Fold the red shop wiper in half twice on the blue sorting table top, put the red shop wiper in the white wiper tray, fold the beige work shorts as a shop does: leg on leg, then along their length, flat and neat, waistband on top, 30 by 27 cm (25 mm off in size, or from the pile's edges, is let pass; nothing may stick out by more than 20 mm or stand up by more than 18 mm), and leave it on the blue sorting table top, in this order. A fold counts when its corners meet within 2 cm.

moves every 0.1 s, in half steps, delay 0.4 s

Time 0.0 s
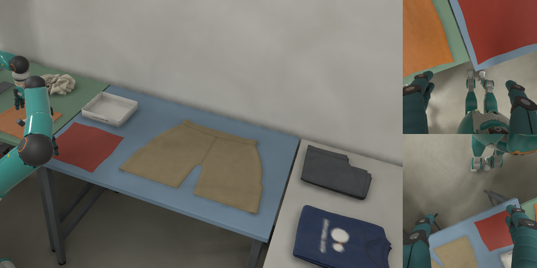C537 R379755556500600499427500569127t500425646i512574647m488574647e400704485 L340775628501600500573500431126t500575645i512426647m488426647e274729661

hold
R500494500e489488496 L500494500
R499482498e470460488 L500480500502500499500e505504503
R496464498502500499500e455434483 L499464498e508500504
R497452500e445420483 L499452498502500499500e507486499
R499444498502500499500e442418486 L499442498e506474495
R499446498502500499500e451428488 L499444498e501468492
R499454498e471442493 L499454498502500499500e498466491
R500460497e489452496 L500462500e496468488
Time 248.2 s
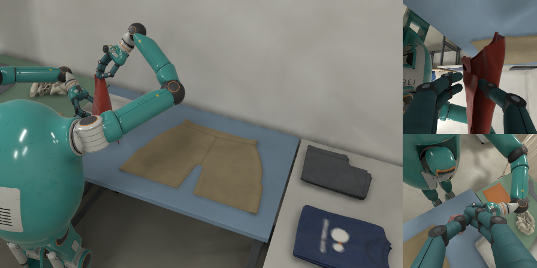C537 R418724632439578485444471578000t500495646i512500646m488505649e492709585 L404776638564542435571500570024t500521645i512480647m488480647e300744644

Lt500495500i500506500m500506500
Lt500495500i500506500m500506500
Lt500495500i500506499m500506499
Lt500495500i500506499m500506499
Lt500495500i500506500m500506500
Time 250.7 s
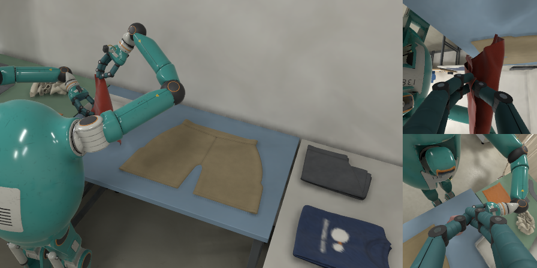C537 R418724632439578485444471578000t500496646i512500646m488505649e492709585 L404776638564542435571500570000t500506646i512499647m488497648e300744645

hold
hold
hold
hold
hold
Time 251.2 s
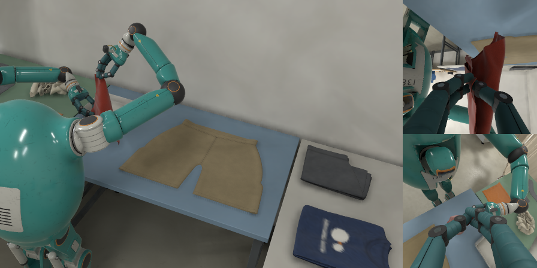C537 R418724632439578485444471578000t500496646i512500646m488505649e492709585 L404776638564542435571500570000t500506646i512499647m488497648e300744645

hold
hold
hold
hold
hold
hold
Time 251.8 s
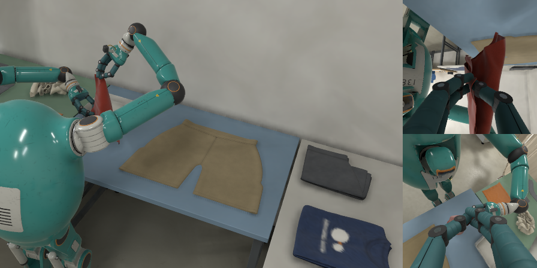C537 R418724632439578485444471578000t500496646i512500646m488505649e492709585 L404776638564542435571500570000t500506646i512499647m488497648e300744644

hold
hold
hold
hold
hold
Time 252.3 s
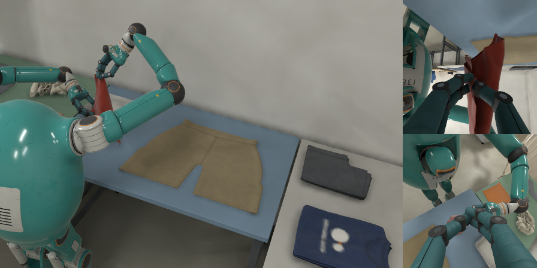C537 R418724632439578485444471578000t500496646i512500646m488505649e492709585 L404776638564542435571500570000t500506646i512499647m488497648e300744644

hold
hold
hold
hold
hold
hold
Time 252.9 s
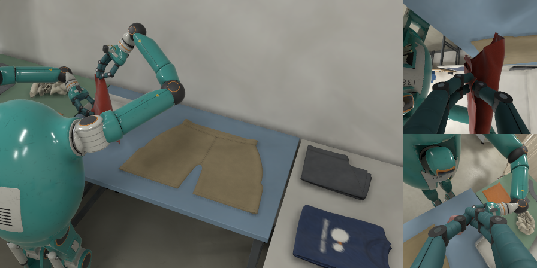C537 R418724632439578485444471578000t500496646i512500646m488505649e492709585 L404776638564542435571500570000t500506646i512499647m488497648e300744644

hold
hold
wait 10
R502500499500502500500 L498498501
R503502501497506499500 L496498502500498500500
R503502501496510497500 L494496501501498502500
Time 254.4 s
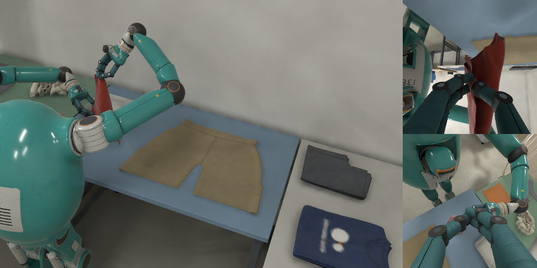C537 R418724632439578485444471578000t500496646i512500646m488505649e492709585 L404776638564542435571500570000t500506646i512499647m488497648e300744644

R503502501496514497500 L492496502502498504500
R504502500496516495500 L491494504
R504504500495518494500 L490494503503496501500
R504506500495522494500 L488492503504496503500
R504506500495526494500 L487492504502496504500
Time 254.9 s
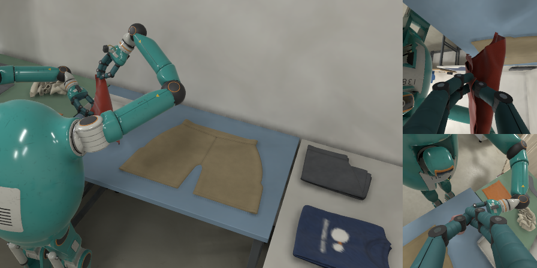C537 R419724632440579488449474582000t500496646i512500646m488505649e493709583 L403775639564543437570500571000t500506646i512499647m488497648e298743644

R506506499492528493500 L486490503502494504500
R507506501492530493500 L486490503504494505500
R507506501492530493500 L485490505504494505500
R506506499491530491500e505482482 L487490504503496505500
R504506500491532491500 L488490503503496505500
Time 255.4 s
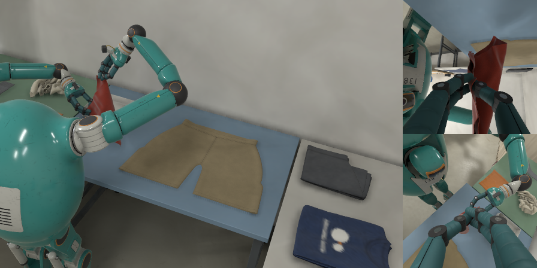C537 R420726632444582497470483594000t500496646i512500646m488505649e495707579 L400773640566547441567500575000t500506646i512499647m488497648e294740644

R505504502494532492500 L488490503504494505500
R507506501492530493500 L489492501504494505500
R504506500490530494500 L492490502504494505500
R504504500491532495500 L492490502503494505500
R504504500491532495500 L492490502503496505500
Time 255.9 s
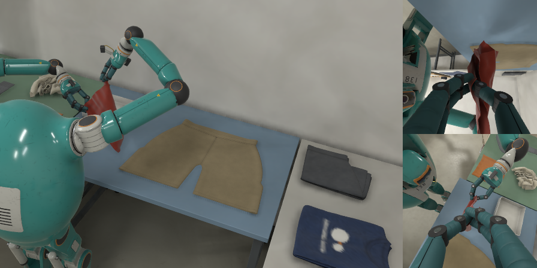C537 R422728632450586506495490599000t500496646i512500646m488505648e496703575 L396771641566552446563500578000t500506646i512499647m488497648e289735643

R504506500490532498500 L491492500504496505500
R505506502490532498500 L494490501505494506500
R505506502490532498500 L494490501504494507500
R504504500490532498500e498486492 L492492502503496505500
R504504500489530496500 L494492501503496505500
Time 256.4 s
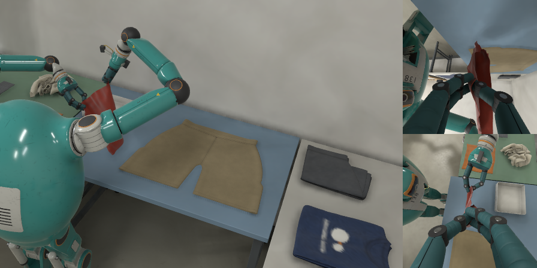C537 R423729633457589512525499597000t500496646i512500646m488505648e496701573 L394768641566557451559500581000t500506646i512499647m488497648e286730642

R504504500489530496500 L495490498505494506500
R503506501490532498500 L494494501505494506500
R503504501490532498500 L494492501503496505500
R505504502490532498500 L496492500503496505500
R503504501490530498500 L496492500505494506500
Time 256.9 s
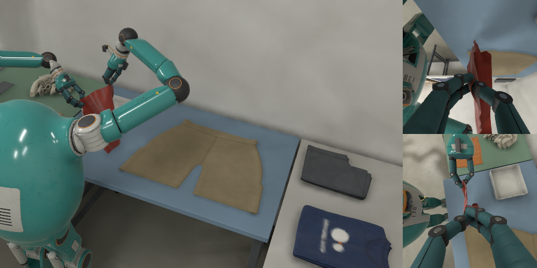C537 R425731633463592515553508585000t500496646i512500646m488505648e496698572 L392766642565562457555501584000t500506646i512499647m488497648e284724641

R503504501492528497500 L497492499504494505500
R503504501492526497500 L497494499503496505500
R503504501492524497500 L497494499503498505500
R503502501493520499500e494488501 L499494498502498504500
R500502500495516498500 L500496500502496504500
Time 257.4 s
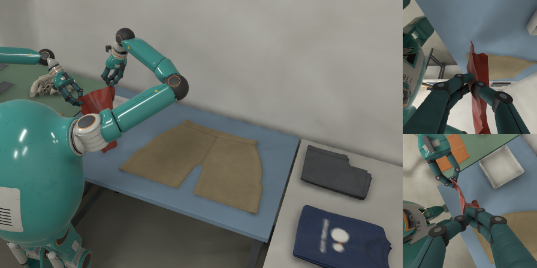C537 R426732633470594517575513564000t500496646i512500646m488504648e495696572 L391764642564567462550500586000t500506646i512499647m488497648e282719641

R500502500496514497500
R502502499497512499500 L500498500501498502500
R503500501497508499500
R500500500498504501500 L500498500
hold
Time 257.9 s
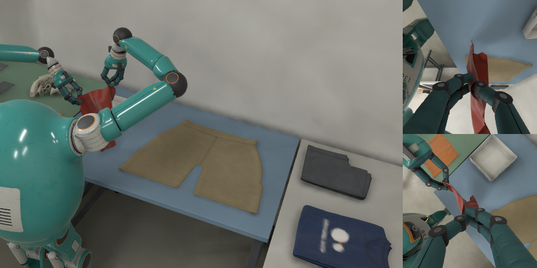C537 R427733633475595516586515549000t500496646i512500646m488504648e493694573 L391762642563570465548500588000t500506646i512499647m488497648e283717640

R500500500
hold
hold
R500500500500504500500 L498500501501498502500
R502502499499508498500 L497498499
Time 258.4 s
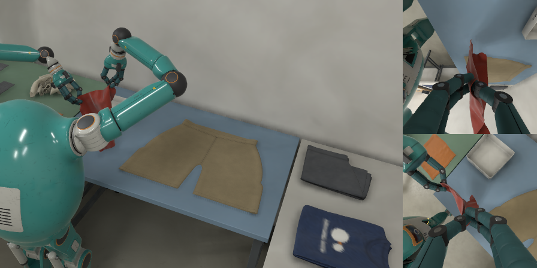C537 R427733633475596516588516545000t500496646i512500646m488504648e493693573 L391762642562570466548501588000t500506646i512499647m488497648e283716640

R502502499497510499500 L499496498501498502500
R503502501497512499500 L499496498502498504500
R503504501497514499500 L497496499502498504500
R502504499497518499500 L497496499502498504500
R502504499497520499500 L497494499503496505500
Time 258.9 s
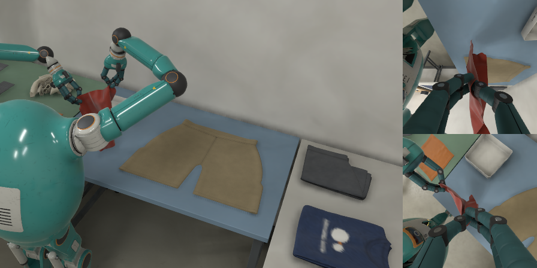C537 R427734633476596516591516539000t500496646i512500646m488504648e493693573 L390762642562571467546501589000t500506646i512499647m488497648e282715640

R504504500497522499500 L497492499503496505500e503476496
R504504500496526500500 L497492499503496505500
R504506500496530500500 L497492499504494507500
R504506500496530500500 L497492499504494507500
R504506500496532500500 L497492499504494507500
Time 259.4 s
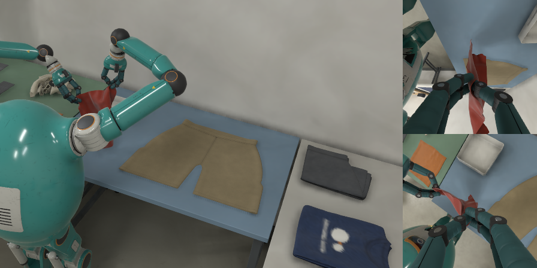C537 R428735633480596517596516523000t500496646i512500646m488504648e493692573 L390760641560574470544500590000t500506646i512499647m488497648e282711639

R505506502495532498500e494488501 L496492500504494509500
R505506502495532498500 L496490500504494509500
R505506502496534500500 L497490499504494507500
R506506499496534500500 L497490499504494507500
R506508499495532498500 L497490499504494507500
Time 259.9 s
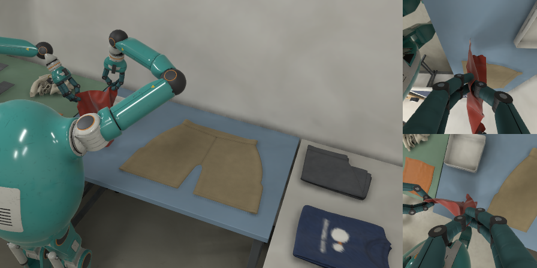C537 R429736634486597518599515493000t500496646i512500646m488504648e492691573 L389758641556579476538500592000t500506646i512499647m488497648e283706638

R505508502495532498500 L497490499504494507500
R505506502495534498500 L497490499503494510500
R505506502495534498500 L497492499503494510500t500485493
R505506502496532500500 L498492501504494507500
R505506502496532497500 L498490501504494507500
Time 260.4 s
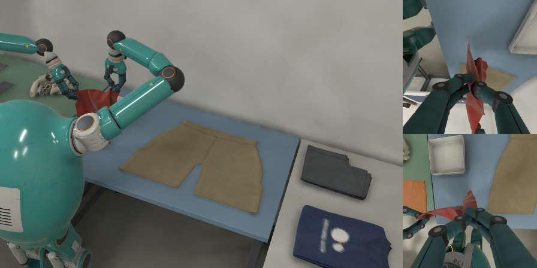C537 R431738634492598516592513462000t500496646i512500646m488504648e490689574 L388755641552584482533500594000t500506646i512499647m488497648e284701637

R505506502498534496500e491490504 L497490499503494510500
R505508502498534496500 L498490501503494510500
R505506502498532496500 L500490500503494510500
R505508502498532496500 L500492500501494511500
R505506502498532496500 L498492501503492510500
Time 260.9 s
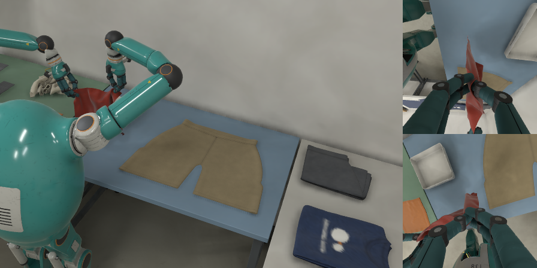C537 R433740634499599514575510434000t500496646i512500646m488504648e488688576 L387753641545588487527500596000t500506646i512499647m488497648e287696636

R505506502496534497500 L498492501503492510500
R505506502498534496500e488490508 L500490500503494510500
R507508501497532495500 L500490500501494511500
R505506502497532495500 L497492499501494511500
R504504505498532496500 L498490501503494510500
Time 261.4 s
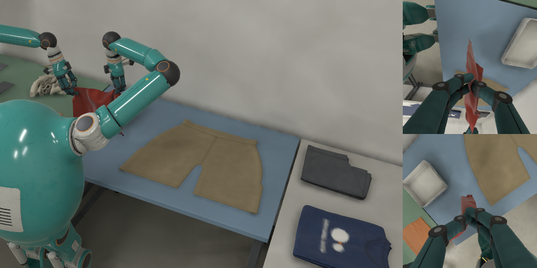C537 R435742635507599511551506414000t500496646i512500646m488503648e486686578 L386751642538592492521500598000t500506646i512499647m488497648e291691635

R506506504498532496500 L498492501503494510500
R505508502498530496500 L500492500502494508500
R505506502499526498500 L500492500502494508500
R505504502499524498500 L500494500501496506500
R505504502498522496500 L500494500501496506500
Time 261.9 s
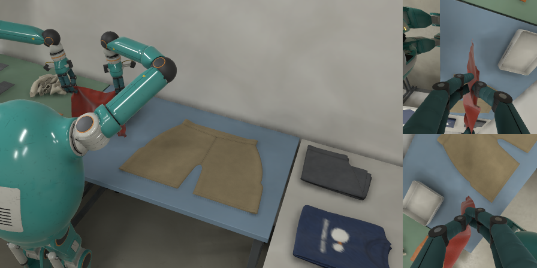C537 R437744635514599505519502402000t500496646i512500646m488503648e483685581 L386748642528596496515500599000t500506646i512499647m488497648e295687635

R504504503498518496500 L498496501501496506500
R501504502499516498500 L501496502502496504500
R501502502499514498500e496494500 L500496500502498504500
R503502501499510498500 L500496500502498504500
R502502499500508500500
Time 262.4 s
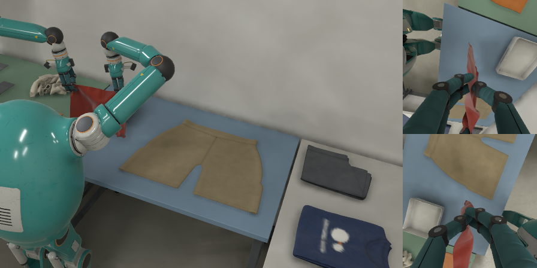C537 R438745636517599501500501400000t500496646i512500646m488503648e481684583 L386747642523597497511500599000t500505646i512499647m488497648e298684634

hold
hold
hold
hold
hold
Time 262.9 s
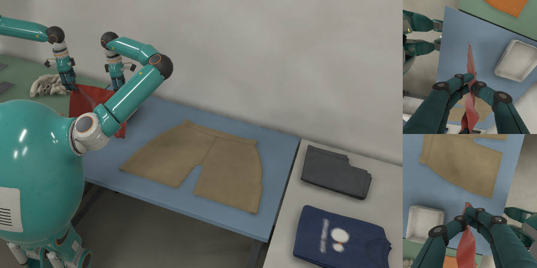C537 R438746636518598498491500400000t500496646i512500646m488503648e480684584 L386746642521598499509499600000t500505646i512499647m488497648e299683634

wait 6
B498498503
B495495510
B492490518
B488485527
B484480535
B481476542
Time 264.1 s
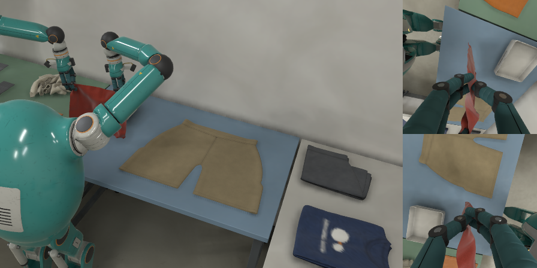C537 R438746636518598499492500400000t500496646i512500646m488503648e480684584 L385746642521598499508499600000t500505646i512499647m488497648e299683631

B479473548
B476470554
B474467558
R502500499 B473465562
B472463565
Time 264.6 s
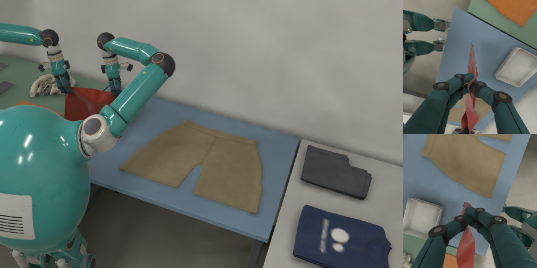C537 R434746634518598501504500400000t500496646i512500646m488503648e483684588 L381746633521598502496499600000t500505646i512499647m488497648e296683609

L500500500498500502500 B471462567
B471461568
B471461568
L502500502 B471462566
B472464564
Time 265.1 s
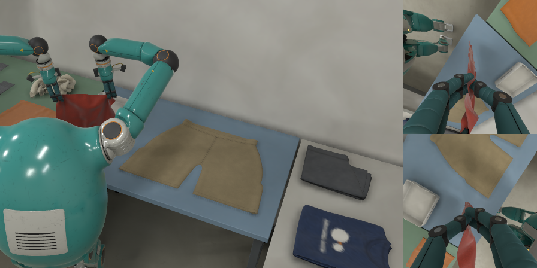C537 R427746628517598505528500404000t500496646i512500646m488503648e486684596 L376746615520598506472499596000t500505646i512499647m488497648e300683572

B474466560
B476469556
B478472551
B480475545
B483479537
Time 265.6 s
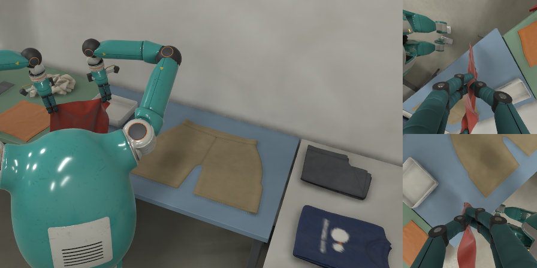C537 R422746621515598509551500414000t500496646i512500646m488504648e487684604 L376746595517598511449500586000t500505646i512499647m488497648e313683535

B486483530
B490488522
B494492514
B497497506
hold
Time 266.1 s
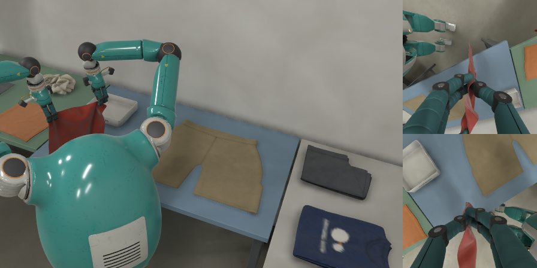C537 R420746616513598512565500424000t500496646i512500646m488504648e486684610 L379746582515598514435500576000t500505646i512499647m488497648e326683513

hold
hold
hold
hold
hold
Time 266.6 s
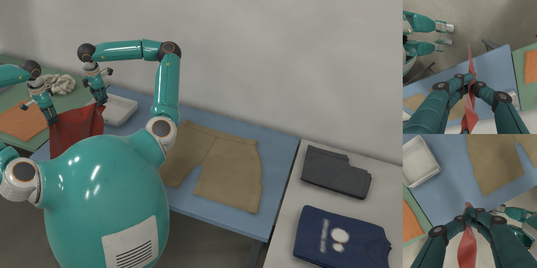C537 R419746615513598512568500427000t500496646i512500646m488504648e486684611 L379746579515598514432500573000t500505646i512499647m488497648e328683510

R503500503500498500500 L506500500500498500500
R508500507502494501500 L515500500499494502500
R513502512502490501500 L526502500499490502500
R517502517502488501500 L534502501501488503500
R520502521504486501500 L540502501500486504500
